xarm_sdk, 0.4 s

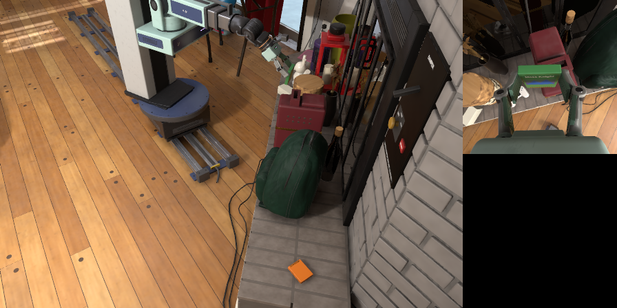R 753 -63 457, 72 15 -67, 13 -99 -9, 59. Base. Camera 1257 -1330 1214, -39 62 -69, 85 53 0
arm.set_servo_cartesian([753.4, -63.4, 457.2, -172.7, -47.2, 2.1])
arm.set_gripper_position(520)
base.move(0.0, 0.0, 0.0)

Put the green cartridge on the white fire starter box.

arm.set_servo_cartesian([680.3, 33.8, 428.7, -156.0, -31.4, -30.0])
arm.set_gripper_position(433)
